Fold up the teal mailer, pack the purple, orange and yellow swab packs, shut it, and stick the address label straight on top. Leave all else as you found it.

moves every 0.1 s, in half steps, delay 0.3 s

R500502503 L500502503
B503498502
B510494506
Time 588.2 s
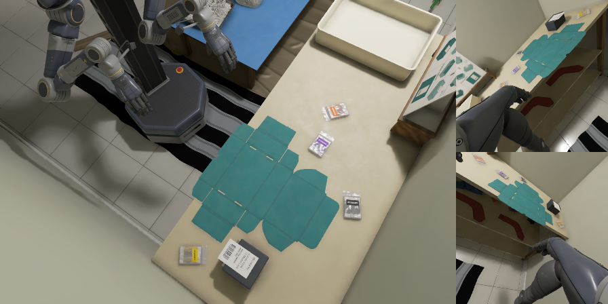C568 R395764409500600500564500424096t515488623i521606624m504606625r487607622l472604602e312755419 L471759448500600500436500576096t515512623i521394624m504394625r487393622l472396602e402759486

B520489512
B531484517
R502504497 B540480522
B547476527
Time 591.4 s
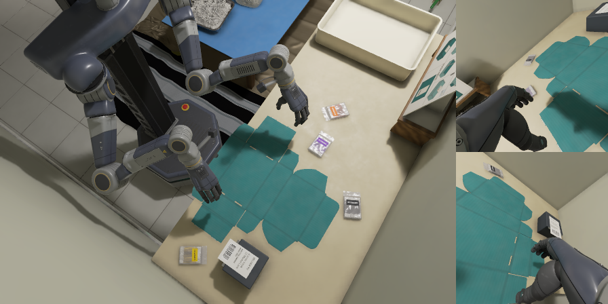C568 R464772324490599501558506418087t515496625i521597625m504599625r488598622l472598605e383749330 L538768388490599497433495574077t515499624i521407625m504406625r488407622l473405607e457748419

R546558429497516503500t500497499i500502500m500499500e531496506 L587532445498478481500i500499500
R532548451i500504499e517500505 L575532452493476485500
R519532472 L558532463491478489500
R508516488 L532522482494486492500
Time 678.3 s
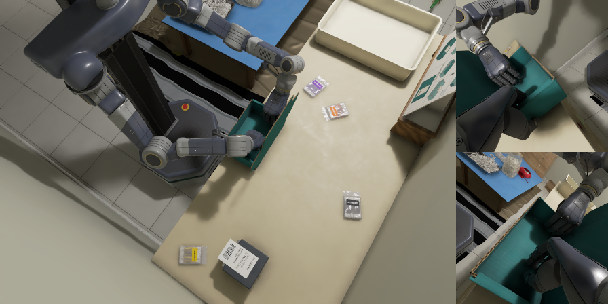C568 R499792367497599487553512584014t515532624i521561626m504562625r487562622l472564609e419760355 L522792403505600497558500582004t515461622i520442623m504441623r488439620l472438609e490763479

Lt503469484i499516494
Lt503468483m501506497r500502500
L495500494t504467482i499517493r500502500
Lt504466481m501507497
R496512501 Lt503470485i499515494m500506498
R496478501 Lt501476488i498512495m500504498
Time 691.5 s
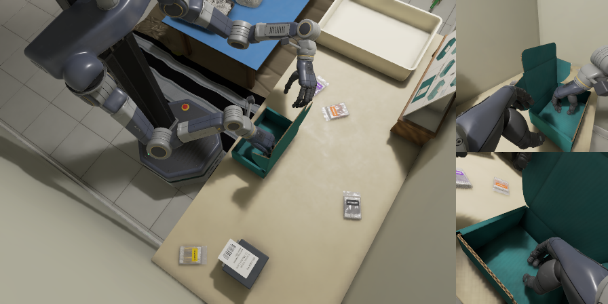C568 R513793372498599510593506463021t515528624i521565625m504564624r487566622l472568609e418768367 L540759403457582461460521589060t515491625i521416625m504416625r488415622l472413609e494760480

Rt500502500i500503501m500504503 L563508508492470522500
Rt500507499i500501501m500503502 L560506501492470522500
Rt501512497i500498500m500501501 L555508491492470522500
Rt501510498 L552512481492470522500
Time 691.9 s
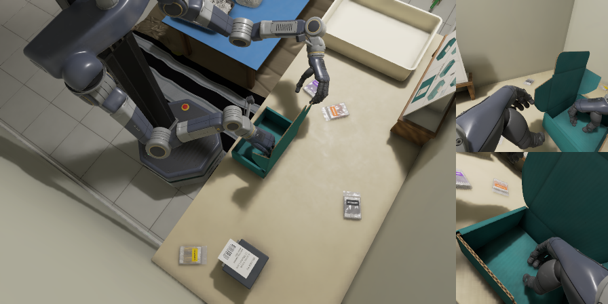C568 R513793372500600510593504463020t515528624i521563624m504562623r487565621l472568609e417768368 L554759405455571446437517576060t515491625i521416625m504416625r488415622l472413609e495757480

Rt500495501i500503501m500504502 L549514471492470522500
Rt499491502m500505503 L541514459491468520500
Ri501505502m500506503r500503501 L530510460493474516500
Rm500507504 L514508479
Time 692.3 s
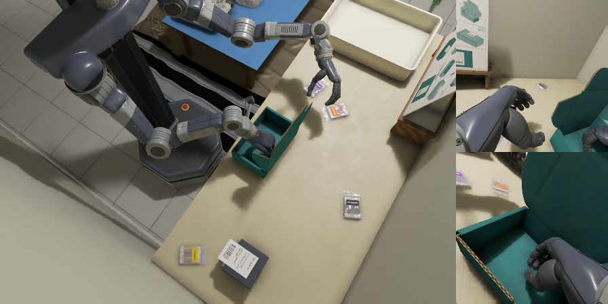C568 R513793372500600509593504463009t516538622i521562624m504561623r487564621l472568609e418768368 L565760402457559432420509559060t515491625i521416625m504416625r488415622l472413609e497755478

Ri501505502
Rm499508504 L503504503
R503502503500500500500i500506502r500502500
Rm499509504
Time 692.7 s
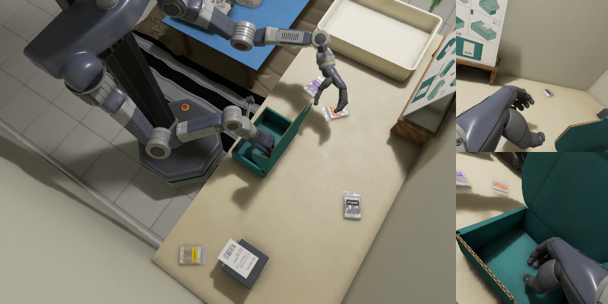C568 R513793372500600509593504463019t515529624i521563625m504562624r488566622l472568609e417768368 L570761395462552424412503546060t515491625i521416625m504416625r488415622l472413609e497755474

Rr500500499
Ri500498499r500499500 L500500503
hold
R498510501 L501502502498500501500
R494520502502500506500i500499499m500507502 L505506496498496504500
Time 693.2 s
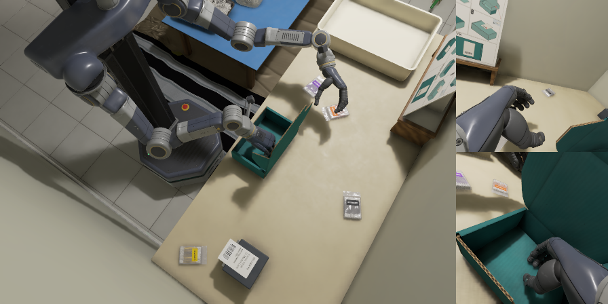C568 R514792372500600509593503463023t515529624i521568627m504565625r487567622l472568609e418768368 L571761395462553424411503546060t515491625i521416625m504416625r488415622l472413609e497755474

R493528503503502507500i500499500 L502506483499494506500
R493528503 L480506457499494506500
R493528503m500506504 L462506446498496504500
L453504484
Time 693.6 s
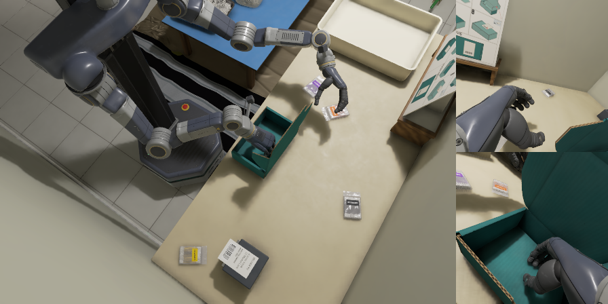C568 R513792372500600509593503463022t515529624i521566625m504566625r488566622l472568609e418768368 L571761394462552423411502545060t515491625i521416625m504416625r488415622l472413609e497755473

R493528503503500507500 L451502522
Ri500501500 L446504529t501500500
Rm500507505 L439504514500500500500
L437502492
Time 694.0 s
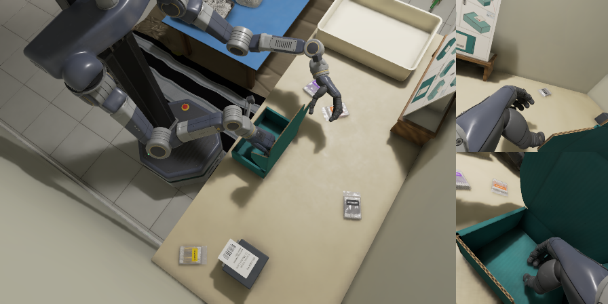C568 R514793372500600509593503463022t515529624i521565625m504565624r488566622l472568609e418768368 L564762387463550422410500543060t514491625i521416625m504416625r488415622l472413609e492760472

L442502473t502503500
Ri500502501 L451502455t503505500
Rm499508505 L462504443t503506500
L480504437t504506500
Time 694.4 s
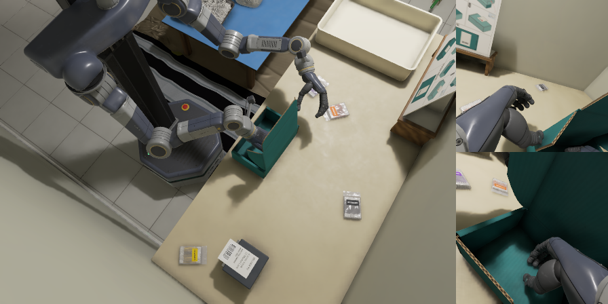C568 R514793372499600509593504463021t515529624i521565625m504565624r488566622l472568609e418768368 L552762390464550421409500542056t513487624i521416625m504416625r488415622l472413609e483769475

Rm499508505 L497504436
L516502438
L525502449t502499500e530470470
Rm500508505 L519502472
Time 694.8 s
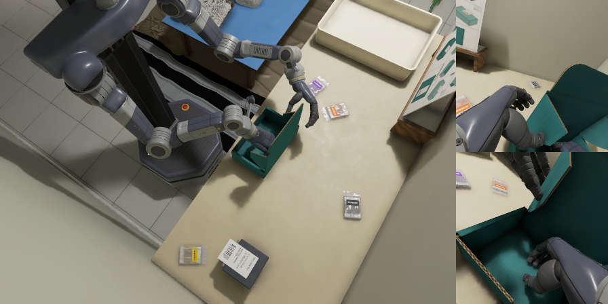C568 R513792372499600509593504463022t515529624i521565626m504565625r488566622l472568609e418768368 L544762379463550422409500542062t515493624i521416625m504416625r488415622l472413609e480770472

L504504505t501497500
Ri500501500 L486502543t501496500
Rm499509506 L482502574t500496501
L504504587t500496501
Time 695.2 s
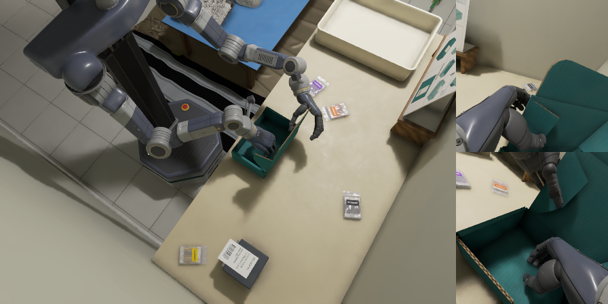C568 R514792372499600509593504463022t515529624i521565626m504565625r488566622l472568609e418768368 L547762369463550422410500543064t516495624i521416625m504416625r488415622l472413609e486765467

Rm499510505 L527504587t499496500
Ri500499500 L543504581t499498500
L541504567t499500500
L526502538
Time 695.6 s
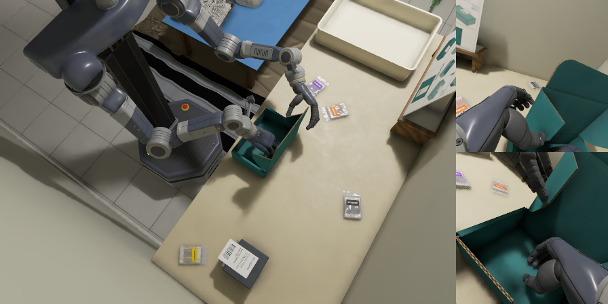C568 R514792372500600509593504463022t515529624i521566626m504565626r488566622l472568609e418768368 L545762381464550421409500542060t516491625i521416625m504416625r488415622l472413609e481770473

Lt499501500
Rm500511505
hold
R491530505
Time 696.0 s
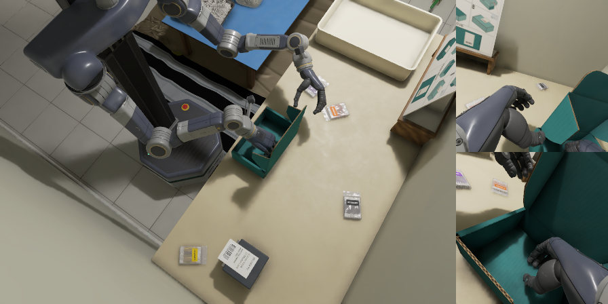C568 R514792372499600509593504463021t515529624i521565626m504564625r488566622l472568609e418768368 L552762394463550422409500542059t516490625i521416625m504416625r488415622l472413609e483769477

R491526505 L495512507503502497500t500506500i500494500m500494500r500494500l500494499
R491514505 L475538520514506489500t500508500i500492500m500492500r500492500l500492498
R491490505 L457562535525512480500i500493500
R492448506 L451568548529514479500
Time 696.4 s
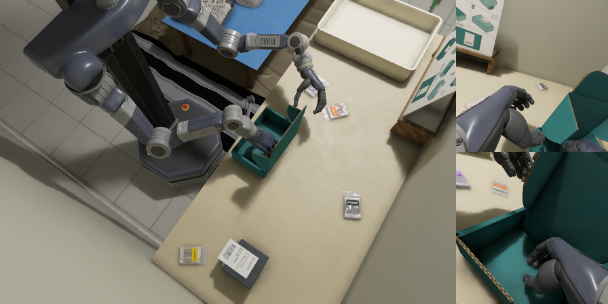C568 R513792372499600509593504463022t515529624i521565626m504565625r488566622l472568609e418768368 L552762395463550422409500542060t515490625i521416625m504416625r488415622l472413609e483769477

R494408505t500495500i500505500m500509500r500505500l500505500 L458564560529514479500
R489392506500502500500t500486500i500514500m500507496r500512500l500513500 L469558569528514477500
R474404509494506499500t500479500i500521500m500513496r500515500l499521500 L487548570529516476500e483508524
R439436508483514498500t500478500i500522500m500514497r500519500l500518499 L512532565531516478500
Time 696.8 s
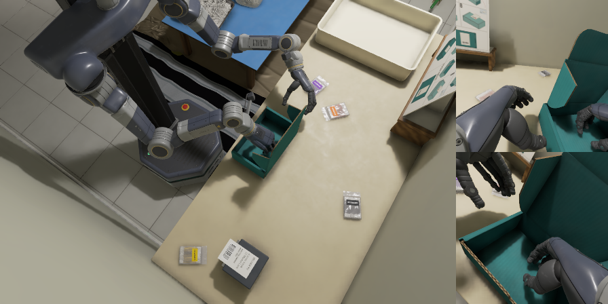C568 R512785372497599510592507463027t515528624i521565626m504575630r488566622l472568609e420767367 L543775403466568436413504550075t515498625i521408625m504408625r488408622l473407608e476774481

R412468497475522497500r500516500l501510498 L535516559529514479500
R404494470472524497500l501505498e439536488 L552500551529514479500
R409508445472522497500e425540484 L561488543531514478500
R419516426476522496500 L566480539531512478500
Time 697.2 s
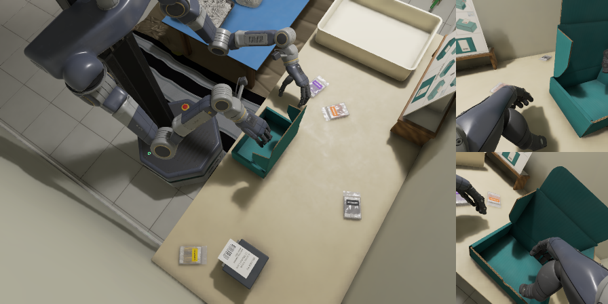C568 R503767373499600502589502455068t515506625i521589626m504589626r487586622l472590609e424763365 L543784418474586456420506560075t515498625i521408625m504408625r488408622l473407608e472776486

R432518416482522497500 L567482538531512478500
R441518409486524499500 L566486537529514476500
R447520404490526498500 L558494533526512479500
R452518400493528498500 L544504526522510482500
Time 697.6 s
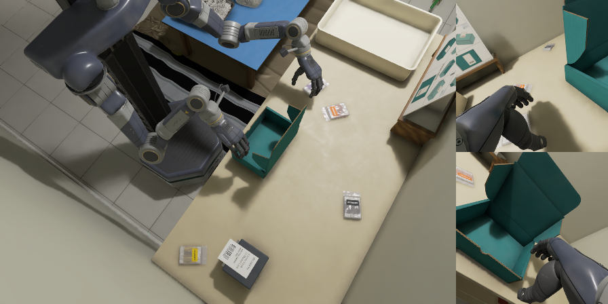C568 R484768359502599484580489441076t515501624i521592626m504592625r487593622l473592608e411770364 L557781428485597479428504569075t515498625i521408625m504408625r488408622l473407608e483768488

R455516397496528498500 L529508517516506487500
R460514396502528499500e466504489 L513506510508502494500
R461514395504530499500e476498480
R461510395506532498500
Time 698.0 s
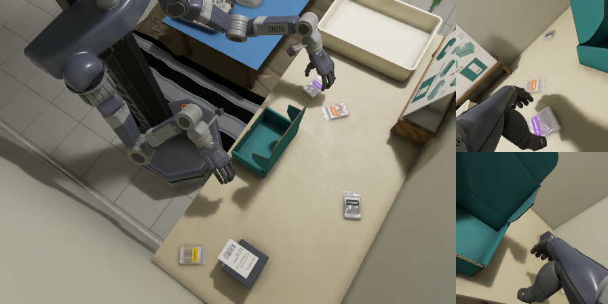C568 R473771337500597478567483428076t515501624i521592626m504592625r487593622l473592608e398776365 L569780435498600498434500576075t515498625i521408625m504408625r488408622l473407608e491761489

R463508394506532498500
R463508394507532499500
R463506394508534501500
R461506395510534502500
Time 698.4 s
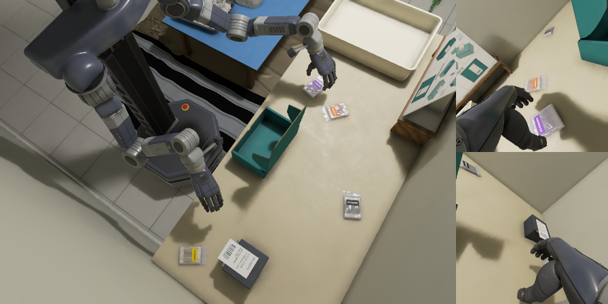C568 R465774313497598482549486414076t515501624i521592626m504592625r487593622l473592608e395775361 L570781435500600500435500576075t515498625i521408625m504408625r488408622l473407608e492760489

R460506396510532502500e505466449
R458506398508532504500e504462448
R455510400507532505500e505460452
R455524413505530506500
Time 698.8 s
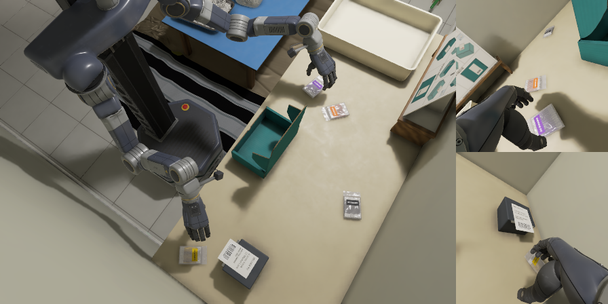C568 R456776290492599491526494404076t515501624i521592626m504592625r487593622l473592608e397770354 L570781435500600500435500576075t515498625i521408625m504408625r488408622l473407608e492761489

R460530432502526506500
R478518466500514503500
R495506494
hold
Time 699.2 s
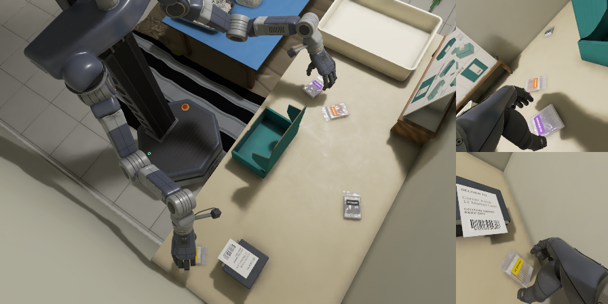C568 R446779269487599500503500400076t515501624i521592626m504592625r487593622l473592608e399762344 L570781435500600500435500576075t515498625i521408625m504408625r488408622l473407608e492761489

hold
hold
hold
R499498506
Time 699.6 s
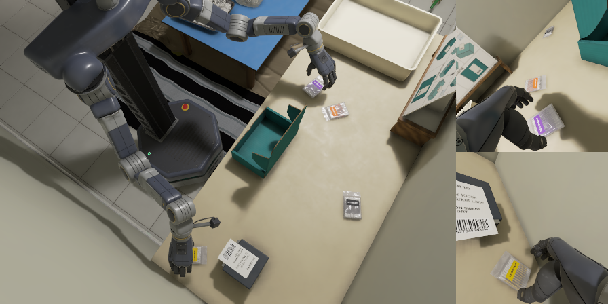C568 R445781266486599500499500400076t515501624i521592626m504592625r487593622l473592608e399761343 L570781435500600500435500576075t515498625i521408625m504408625r488408622l473407608e492761489

R498496507 L498502501
hold
hold
L500506503i500501500m500501500l500501501
L497528503t500499500r500504500l500502501
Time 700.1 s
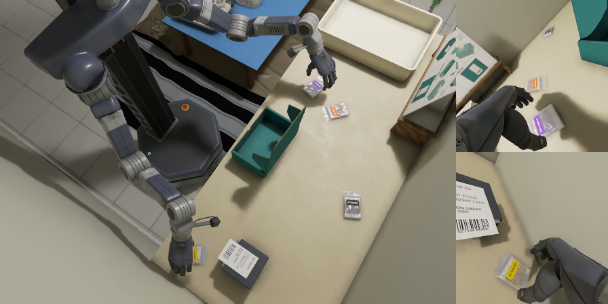C568 R445780267486599500499500400076t515501624i521592626m504592625r487593622l473592608e399761343 L569781435500600500435500576075t515498625i521408625m504408625r488408622l473407608e492761489

L497552503500502500500t500494500i500504500m500502499
L497552503t501500500i500501500m500500499r500503500
L498536501t500495500i500504500m500502500
L501528502t500499500i500501500
